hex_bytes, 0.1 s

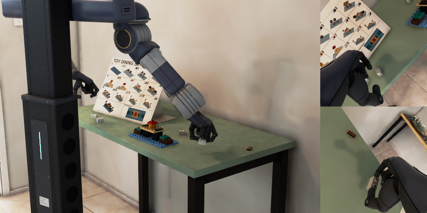R 159 607 1831, 0 100 0, 90 0 -44, 16, tips 17 25 107, 18 67 108, 6 45 63, -10 42 56, -22 42 51. L -348 524 2239, 0 100 0, -93 0 -36, 25, tips 16 -19 106, 16 -74 108, 7 -44 74, -10 -40 66, -21 -39 59. Base. Camera 1413, 0 24 97, 100 1 0

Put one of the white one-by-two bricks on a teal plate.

82F7777F780580A71AFE1800800800800800800800800800800800800800800800800800800800800800BC2800800800800800800800800800800800800800800800800800800
